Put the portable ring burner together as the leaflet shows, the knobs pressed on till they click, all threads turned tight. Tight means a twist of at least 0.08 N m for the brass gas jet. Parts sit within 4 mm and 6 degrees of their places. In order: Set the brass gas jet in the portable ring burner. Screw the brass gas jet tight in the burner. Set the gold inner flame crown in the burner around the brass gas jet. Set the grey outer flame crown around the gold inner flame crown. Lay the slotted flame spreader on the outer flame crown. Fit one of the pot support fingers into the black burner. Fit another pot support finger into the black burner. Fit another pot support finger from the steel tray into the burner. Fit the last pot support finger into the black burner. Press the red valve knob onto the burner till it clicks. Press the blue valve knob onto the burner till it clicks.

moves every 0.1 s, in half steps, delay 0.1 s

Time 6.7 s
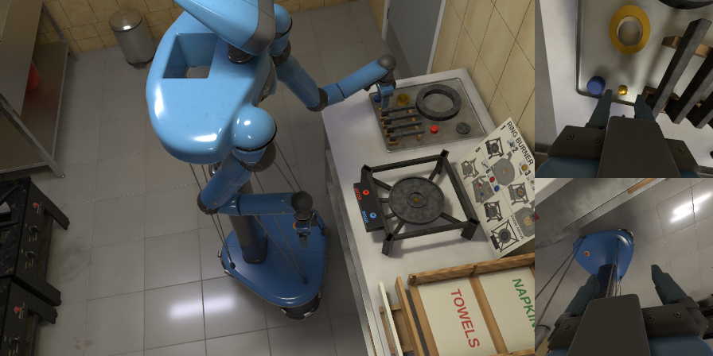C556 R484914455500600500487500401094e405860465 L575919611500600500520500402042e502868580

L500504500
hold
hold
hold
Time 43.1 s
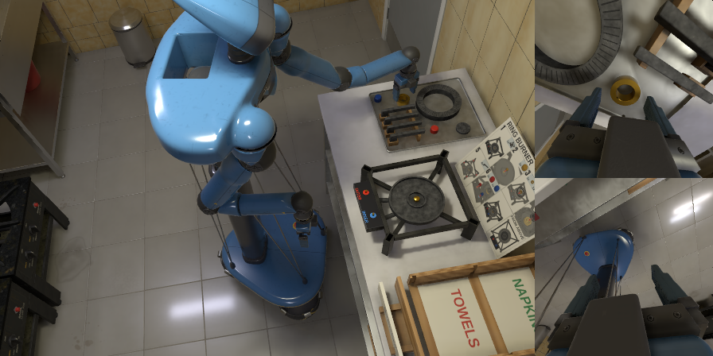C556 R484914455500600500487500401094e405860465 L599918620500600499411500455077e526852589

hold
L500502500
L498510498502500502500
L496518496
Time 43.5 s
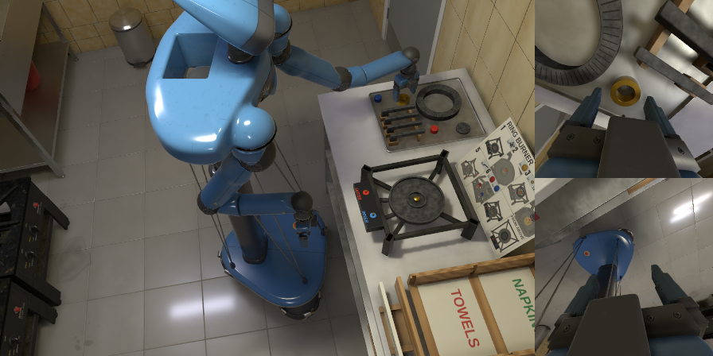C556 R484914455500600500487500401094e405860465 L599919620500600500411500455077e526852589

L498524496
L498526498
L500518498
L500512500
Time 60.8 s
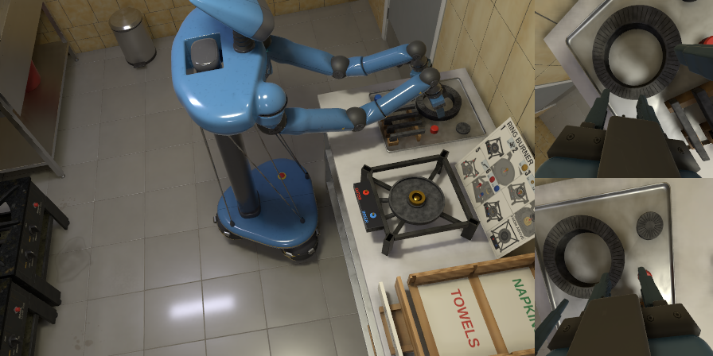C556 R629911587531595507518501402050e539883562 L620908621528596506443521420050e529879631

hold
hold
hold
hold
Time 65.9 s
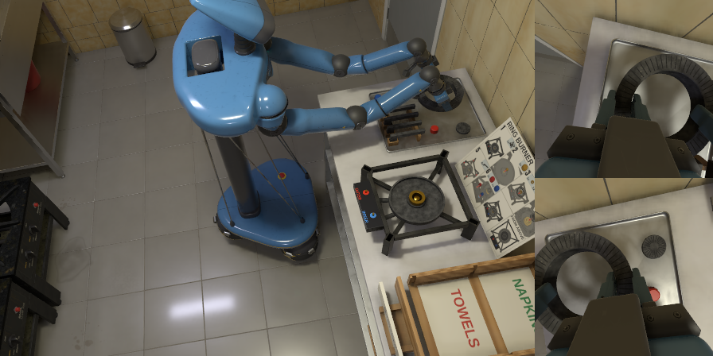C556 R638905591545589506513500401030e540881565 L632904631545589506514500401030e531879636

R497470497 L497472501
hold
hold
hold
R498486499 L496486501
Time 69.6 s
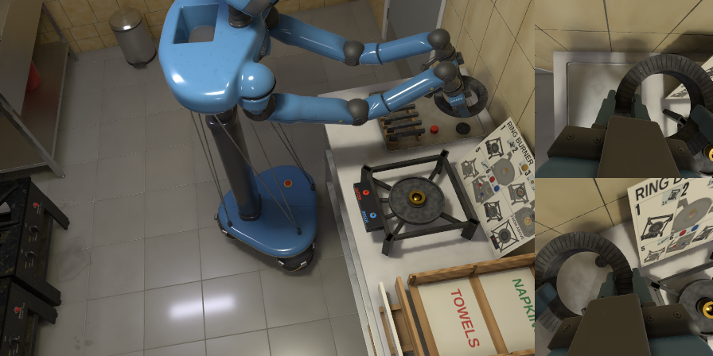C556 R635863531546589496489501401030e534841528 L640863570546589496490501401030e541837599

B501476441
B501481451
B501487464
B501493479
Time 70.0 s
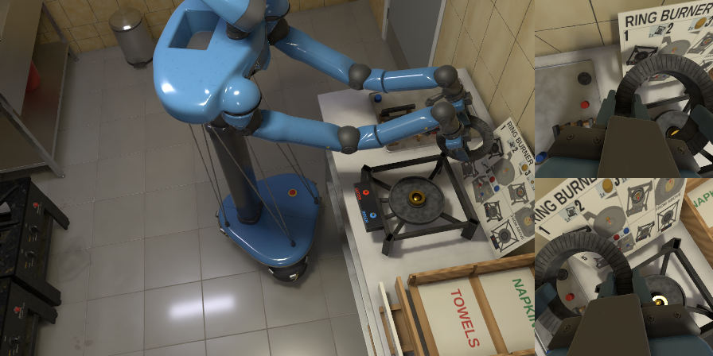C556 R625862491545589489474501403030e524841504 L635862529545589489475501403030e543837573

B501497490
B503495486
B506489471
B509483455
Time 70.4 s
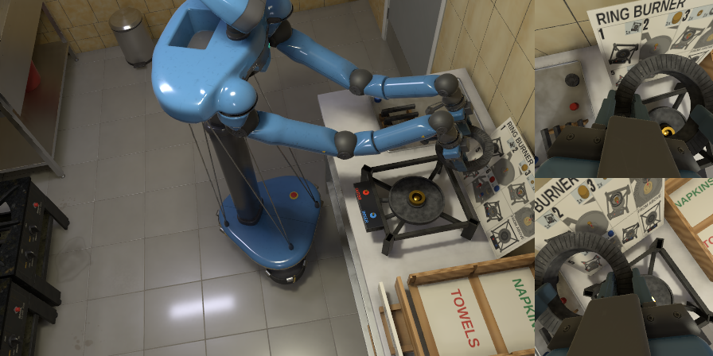C556 R622862481544589485469499405030e521840497 L634862519544589485469499405030e543838565

B511478442
B512474434
B513473432
B512475436
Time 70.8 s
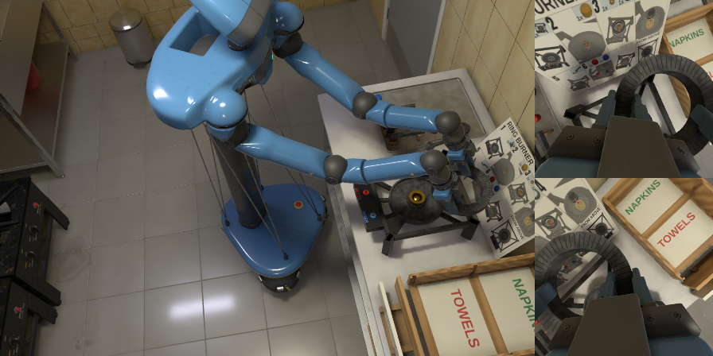C556 R603863432540589478451501413030e508840469 L622863466540589478452500412030e543838532

B510479443
B507484454
B505489468
B503495485
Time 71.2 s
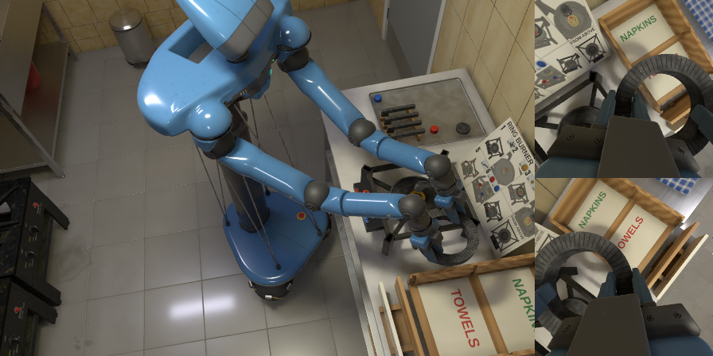C556 R582862401537589472439501421030e494840451 L606862432537589472440500420030e538838508

hold
hold
hold
hold
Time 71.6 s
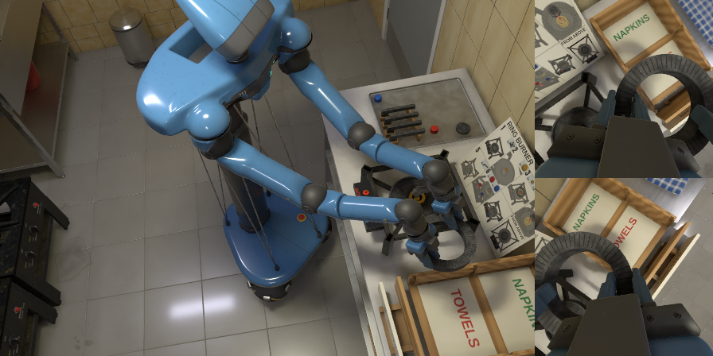C556 R583862401537589472439500421030e494840451 L607862432537589472439500421030e538838507

R492492497
hold
hold
hold
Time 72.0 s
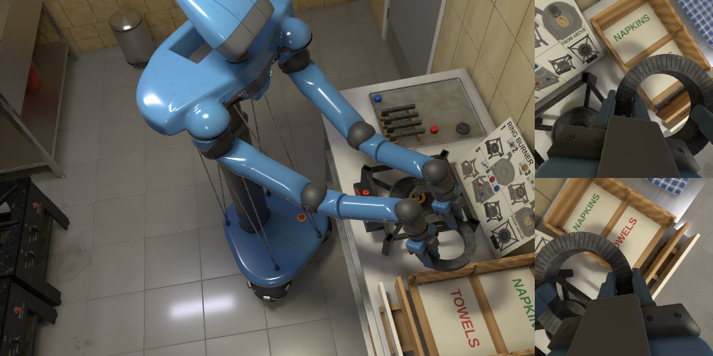C556 R582862400537589472439500421030e494840451 L606862431537589472439500421030e538838507

hold
R494504532500502500500 L496504531
R491518561 L493518557
R488534587500506500500 L493532582500506500500
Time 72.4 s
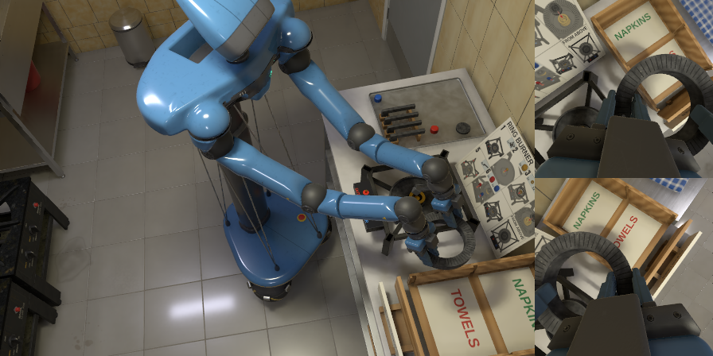C556 R582865406536589472438500422030e494845454 L606865437536589472438500421030e537845511

R487538603499508498500 L494538598500508500500
R485544611499508498500 L493544605500508500500
R483544612499508498500 L493544605500510500500
R483544612499510498500 L492544603500510500500
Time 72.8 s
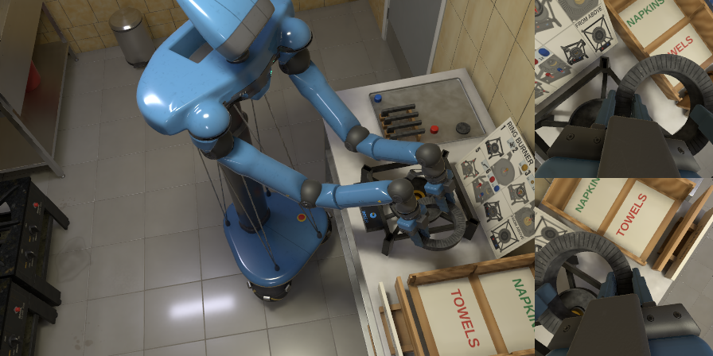C556 R580874426535589470434500425030e491856464 L606874456535588469434500425030e536860521

R484544609499510498500 L493544600500510500500
R484544609499510498500 L493544600502510499500
R484546609499510498500 L493544600502510499500
R485546607499508498500 L492546598500508500500
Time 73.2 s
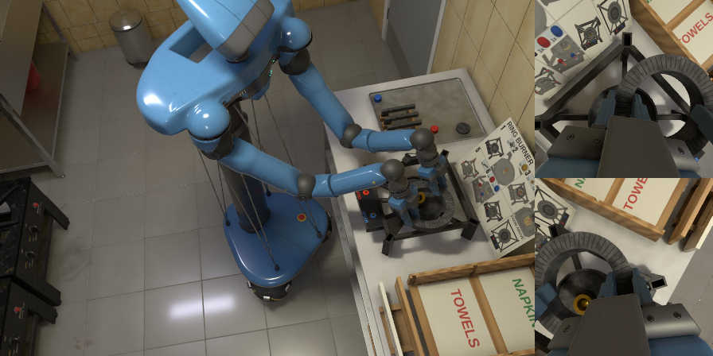C556 R577887453532589467428500431030e485868481 L605886480533588466428500430030e531877540

R488546599499506498500 L493546591500508500500
R489540575499504498500 L494540571
R492534549499502498500 L494532546502504499500
R494524523 L496522522
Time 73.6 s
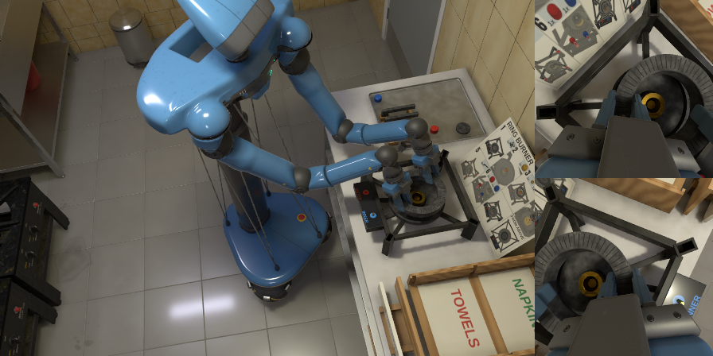C556 R575897470531588465425500434030e482873489 L605896496532588464426499433030e525885551

R496514506 L496514506
R497506499 L496506500
R498500501 L496500500
L496496502
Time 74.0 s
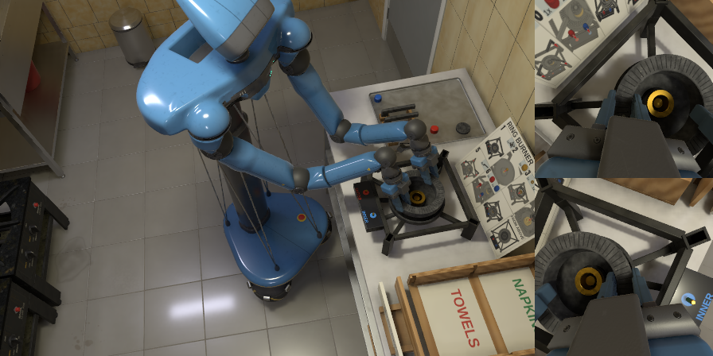C556 R575900470531589465425500434030e481873490 L605900496532588465426500433030e524886552

hold
hold
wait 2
R496494502 L496494500
R497498499 L496498500
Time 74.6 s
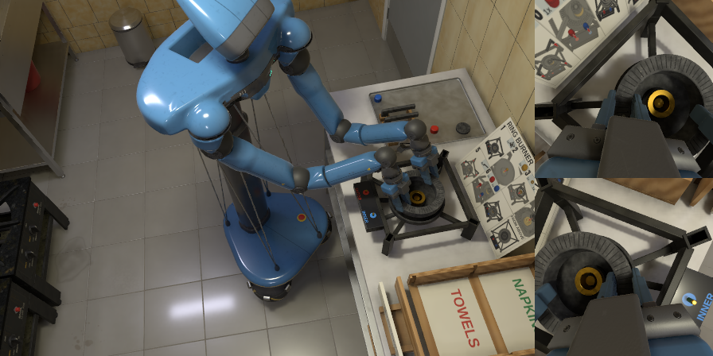C556 R575900470531589465425500434030e481873490 L605900496532588465426500433030e524886552

R497502499 L497502499
R499502498 L497504499501502502500
R499502498498500501500 L497504499
R499502498 L497502499
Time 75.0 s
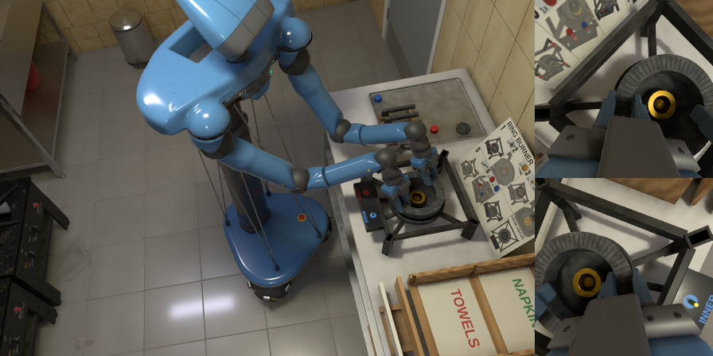C556 R575902470530589465425500434030e481873489 L605902496531588465426499433030e524886552

R497502499 L496502500
R496502502 L496502500
R496502502 L496504502
R498504501 L496504502
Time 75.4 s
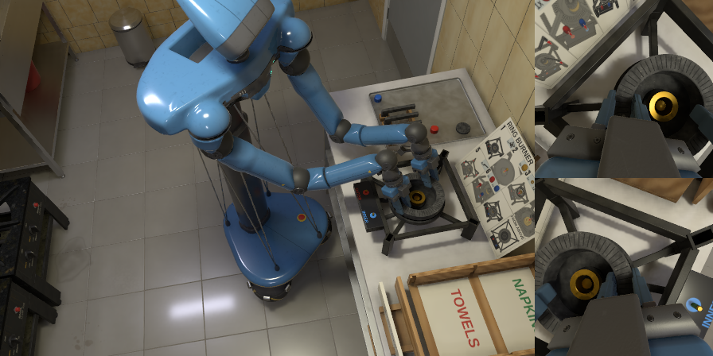C556 R575904469530589465425500434030e481874489 L605904495531588465425499433030e524886552

R498504501 L495504503
R496504502 L495504503
R496504502 L495504503
R498502501 L496502502
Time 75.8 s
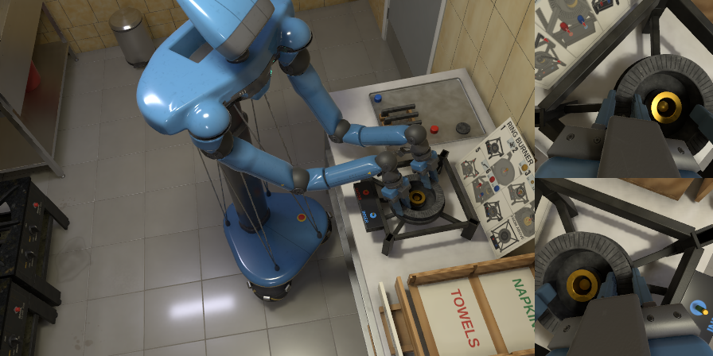C556 R576906469530589465425500434030e480874489 L605906496531588465426499433030e523886553

R498500501 L496500502
hold
hold
L498494501500500500500
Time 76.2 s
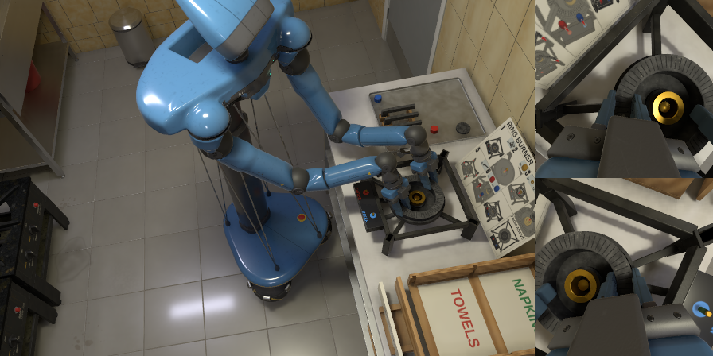C556 R576907469530589465425500434030e480874489 L605907496531588465426499433030e523886553

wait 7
R498500501499500498514 L498498501500500500514
hold
hold
hold
hold
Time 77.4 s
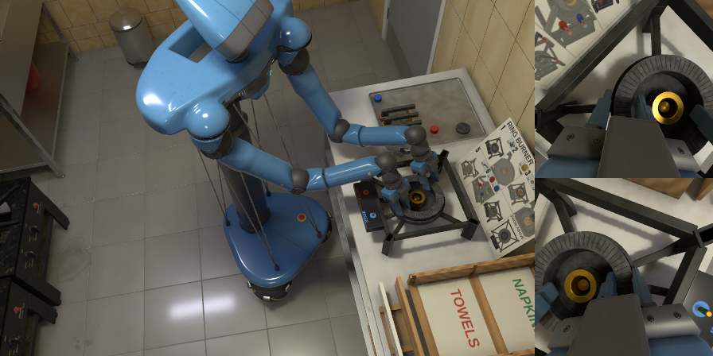C556 R575907469530589465425500434042e480874489 L605907496531588465426499433044e523886553

hold
R499496498 L498496501
R499478498 L497482499
R493458499 L500466500500500500527
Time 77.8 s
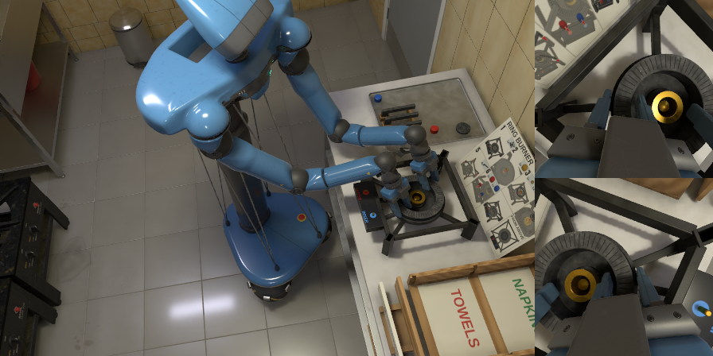C556 R575905469531588465425500434044e480874489 L605905496531588465426499433044e523886552

R475444499501500502500 L505448509501498502500
R451440500502498504500 L515440524501494502500
R420446501504496503500 L532450553502490504500
R394458500504496500500 L548466581502488504500
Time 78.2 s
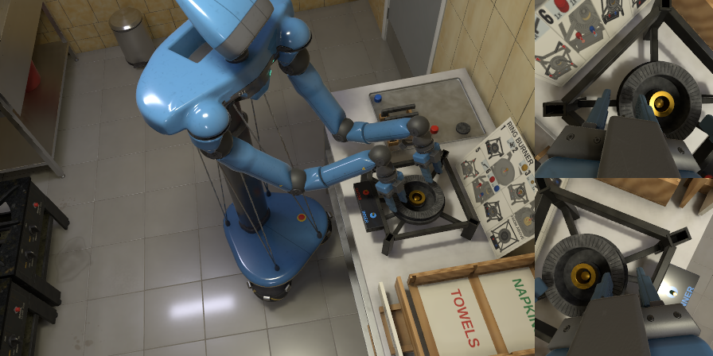C556 R568894469530589466426500433044e479875489 L607895499531589466428499431054e527884551

R383476499505494493500 L557480594503486505500
R381494500504492487500 L561490597503484505500
R380512498503492487500 L562496599505484504500
R380526498504494494500 L560496600505482504500
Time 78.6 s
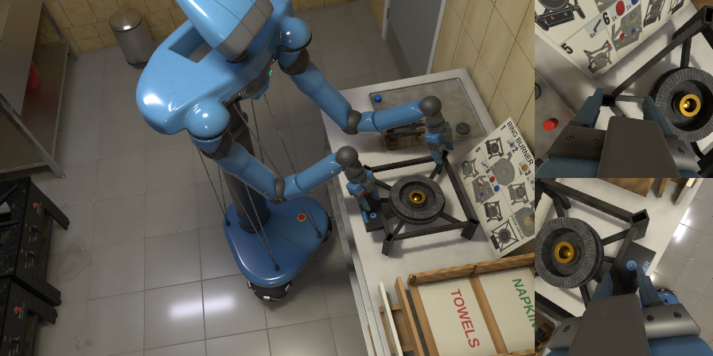C556 R539891469540587471430508429044e454891488 L622892523531591472437498422071e538879559

R381538500505494502500 L559498598504482503500
R384548501505494506500 L561500597504482503500
R386554500508496512500 L561504597504480503500
R384558501508496516500 L559506598504480503500
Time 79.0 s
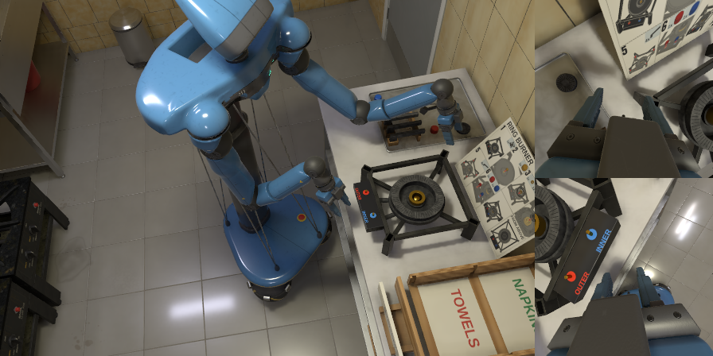C556 R514900470538590477433510426044e429897488 L635892544532592479449498414071e546873566

R384560501507494519500 L559516598504482503500
R384558501508494520500 L557528594504482503500
R384556501511496521500 L552548584504482503500
R385556503510496524500 L544564572503484501500
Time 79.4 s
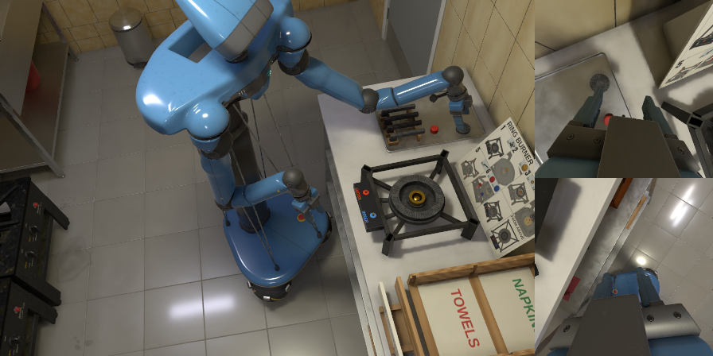C556 R488913470525596485435505424044e405897491 L648898564531594485461498408071e553866574

R384558501512496528500 L533578555503488501500
R384556501512496528500 L524580537503490501500
R385556503512496523500 L513566520502492499500
R386554502512496519500 L505550509
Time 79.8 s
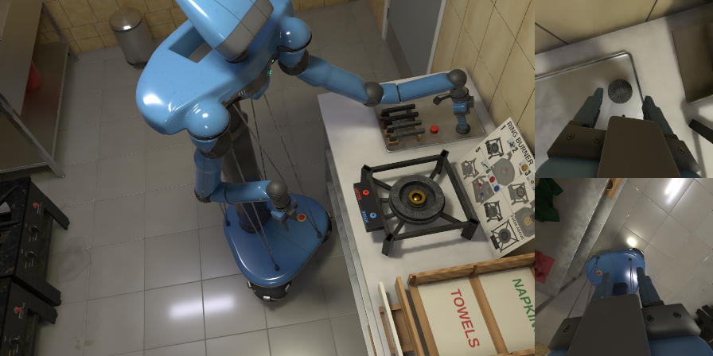C556 R466924471509599493437500422044e391893497 L654913574531594489468499405071e555864577

R395548502509496513500 L501532502502498499500
R411542501505498509500 L500518500
R437532501503498505500 L501508497
R460520500 L499504498
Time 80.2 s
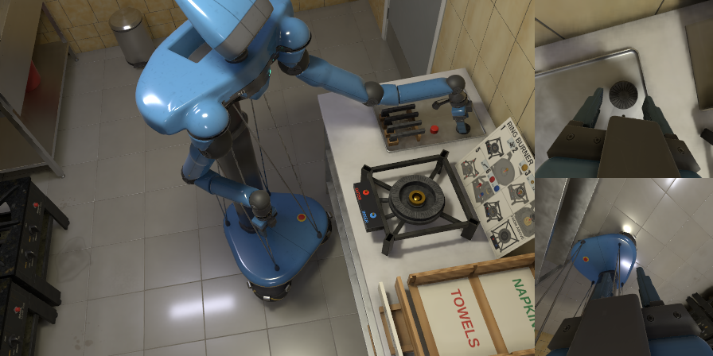C556 R444935471500600500439500421044e379884517 L654919574532594490469500405071e555864577

R481508498
R495502498
hold
hold
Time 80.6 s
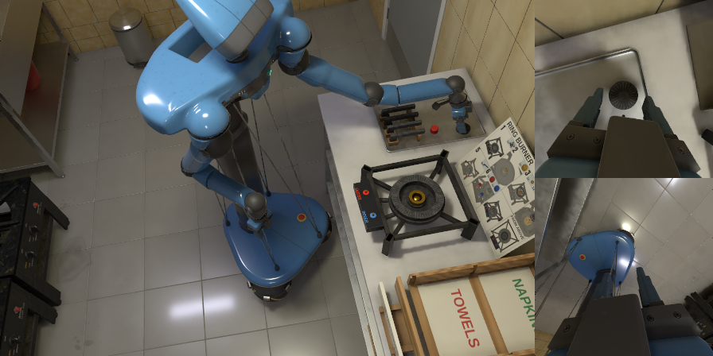C556 R441936471500600500439500420044e378882520 L654920574532594490469500405071e555864577

L500500500
hold
L502504499
L504512498499500498500
L504518498
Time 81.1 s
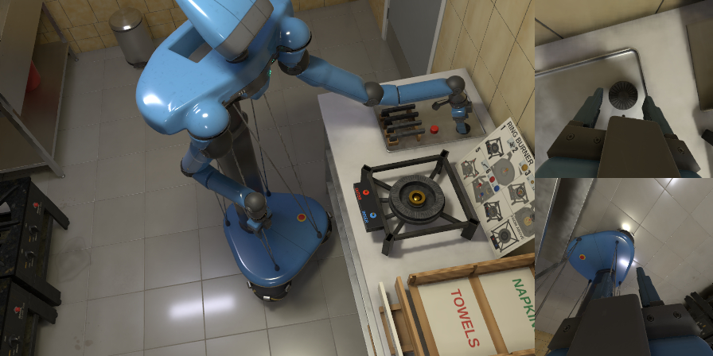C556 R441936471500600500439500421044e378882520 L654920574532594490469500405071e555864577

L502522499
L502518499
L500512500
L500506500
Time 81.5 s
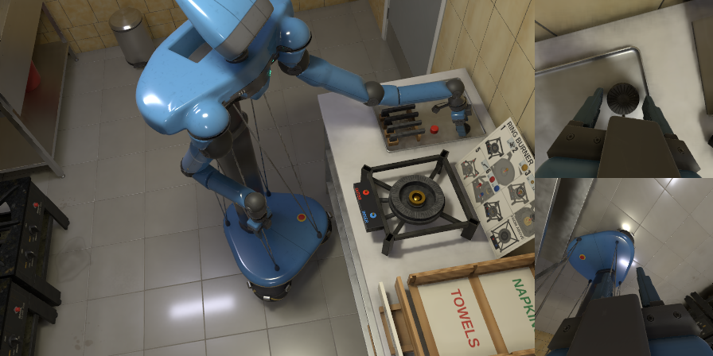C556 R441936471500600500439500421044e378882520 L655925574533594489469500405071e556863577

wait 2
L500500500500500500460
L500500500500500500460
L500498500500500500460
hold
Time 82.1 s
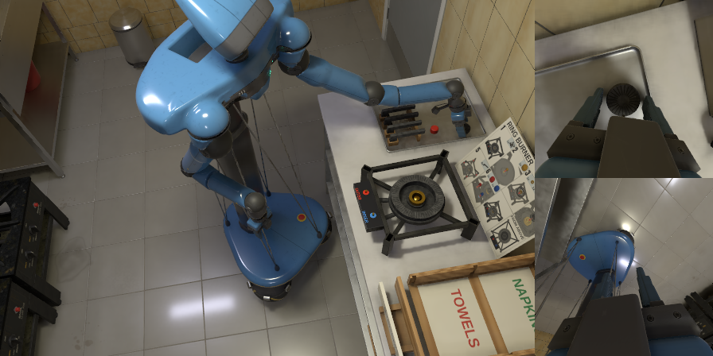C556 R441936471500600500439500421044e378882520 L655925574533594489469500405071e556863577

hold
L498500501500500500460
L498500501500500500490
L498500501500500500490
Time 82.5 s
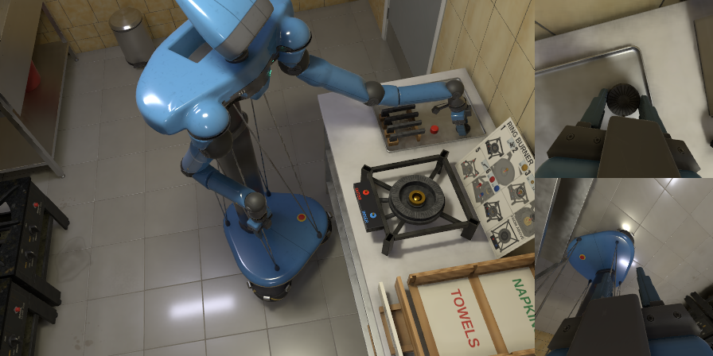C556 R441936471500600500439500421044e378882520 L655925574533594489469500405057e556863577

L500500500500500500490
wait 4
L499486498
L494474496
L476464483500502500500
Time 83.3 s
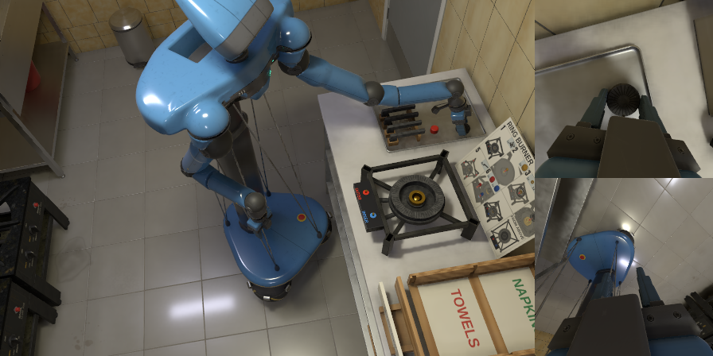C556 R441936471500600500439500421044e378882520 L654925574533594489469500405057e556863577

L448464468500506500500
L425466455500508500500
L409468445500508500500
L404470439500510500500
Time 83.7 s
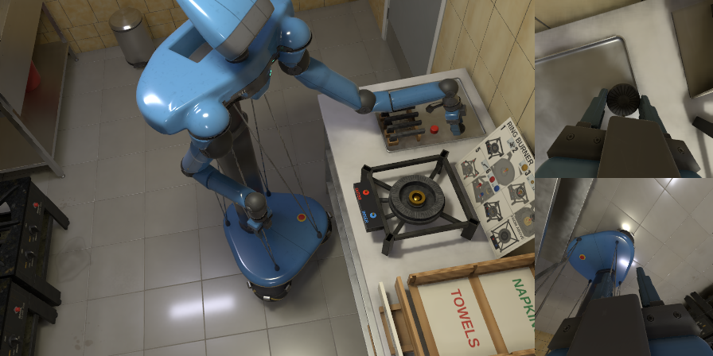C556 R441936471500600500439500421044e378882520 L642917566532594488465500406057e542877573

L405474441501512502500
L415478447501510502500
L427482454498508501500
L446486465
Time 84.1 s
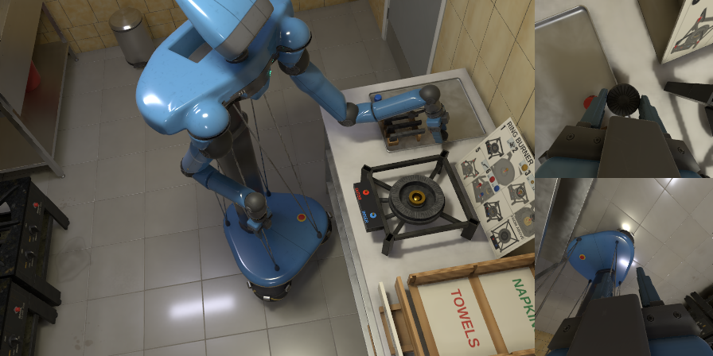C556 R441936471500600500439500421044e378882520 L622911554531594486458501409057e529886569

L464490478500502500500
L483494489
hold
hold
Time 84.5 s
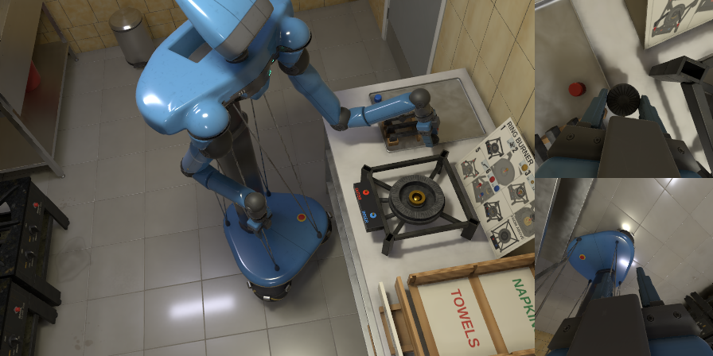C556 R441936471500600500439500421044e378882520 L616910550531594486457500410057e526888569

hold
L498498501
hold
R498496501 L498494501
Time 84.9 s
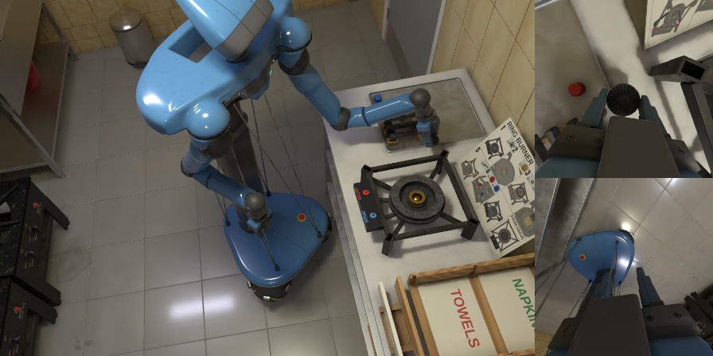C556 R441936471500600500439500421044e378882520 L616910550531594485457500410057e525888569

R500486500e503486501 L500484500e502486499
R500472500e503472501 L500470500e502470499
R500460500e503462501 L500458500e502460499
R498450501e503460501 L498448501e504458500
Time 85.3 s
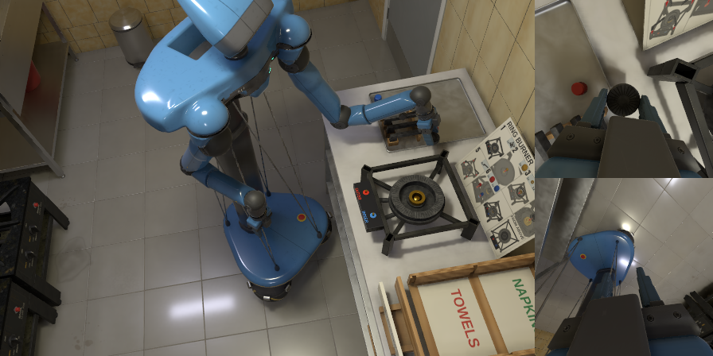C556 R441932471500600500439500421044e378879520 L616905550531594486457500410057e526885569

R498450501e503460501 L498448501e504456500
R500456500e502460499 L499456498e502458499
R500462500e502460499 L499460498e500458500
R500460500e503460501 L500458500e502458499
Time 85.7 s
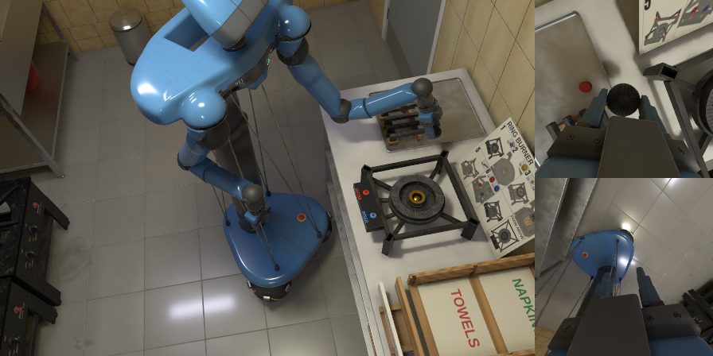C556 R441920471500600500439500421044e379868520 L616894550531594485457500410057e526873568

R500458500e501460502 L498458501e501458502
R500458500e501460502 L498456501e500458500
R498462501e501460502 L498458501e500458500
R498462501e501460502 L500458500e502460499
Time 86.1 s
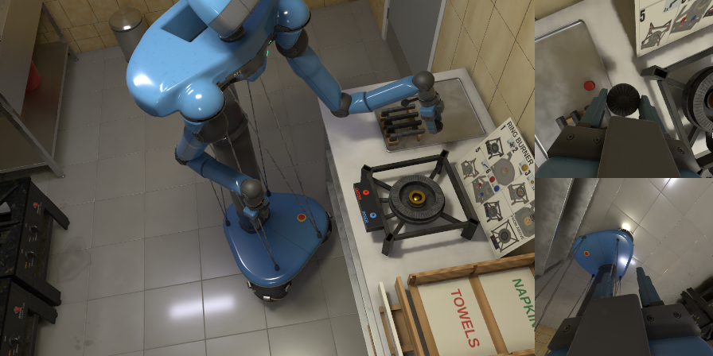C556 R441911471500600500439500421044e379859520 L616885550531594485457500410057e526864568

R500462500e501462502 L500460500e500460500
R500470500e501460502 L500468500e498462501
R500484500e501470502 L498484501e496472500
hold
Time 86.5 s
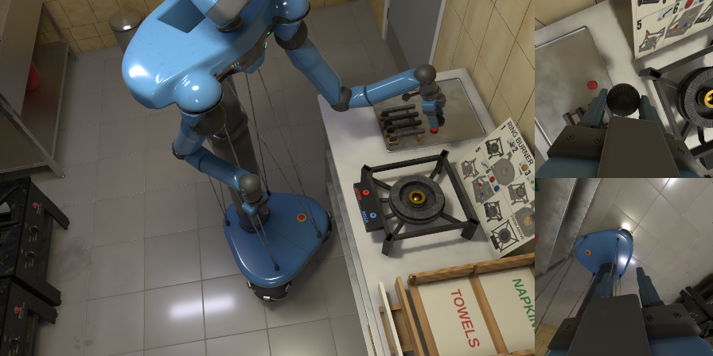C556 R441905471500600500439500421044e378851520 L616879550531594485457500410057e526857569

hold
hold
hold
hold
B502498501
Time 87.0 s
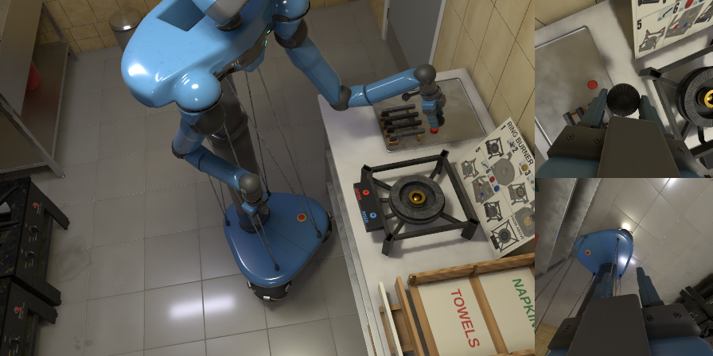C556 R441905471500600500439500421044e378851520 L616879550531594486457500410057e525857569

B506493505
L499496498 B512485509
B519477514
B525471517
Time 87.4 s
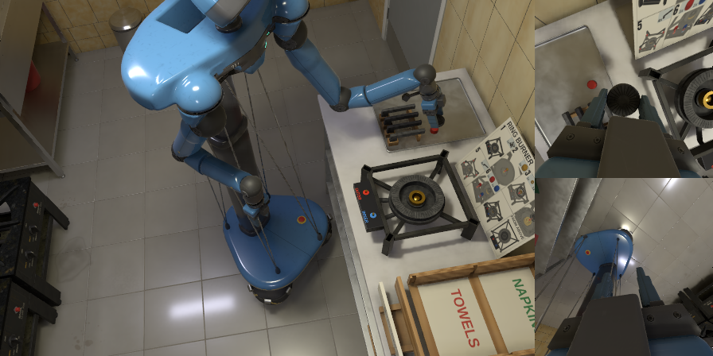C556 R443905465500600499441499419044e379851511 L616879549531594486459500409057e525857563

B530465521
B534461524
B537458526
B538456527
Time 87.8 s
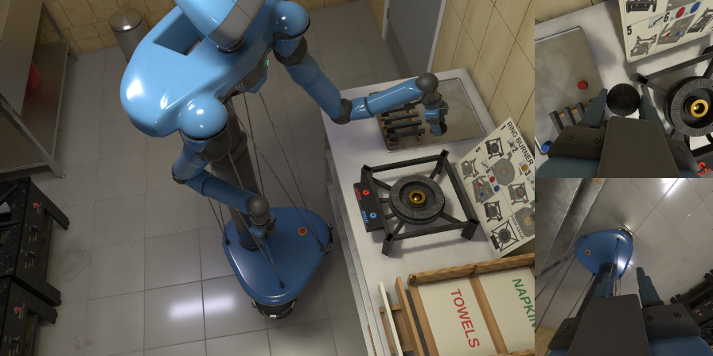C556 R450905445500600500446500416044e382851492 L616879539532594488465500406057e525857552

B539455529
B540455529
B539456528
B537458526
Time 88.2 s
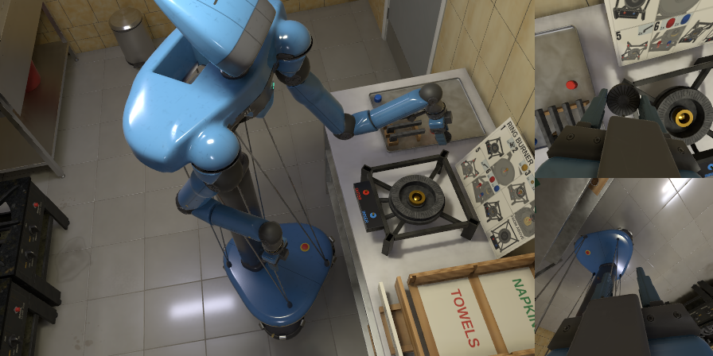C556 R462905417500600500455500411044e391851454 L619879527533594491474500403057e527857529

B533462524
R499498502 B529466521
B524471518
B519478514
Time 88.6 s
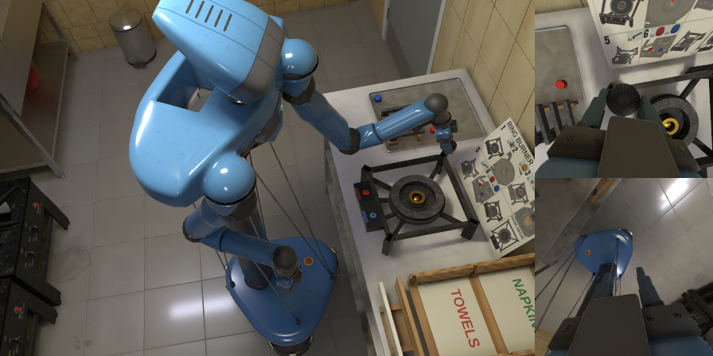C556 R471905400500600500460500408044e397851436 L621879519533594494480500402057e528857517

B513485510
B507492505
hold
hold
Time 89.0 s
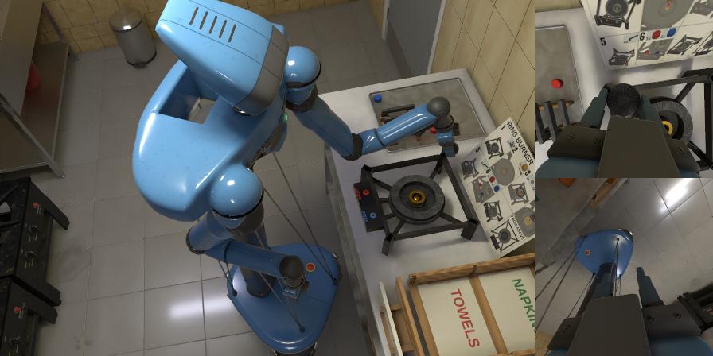C556 R475905394500600500463500407044e401851425 L622879516533594494483500402057e530857511

hold
hold
hold
hold
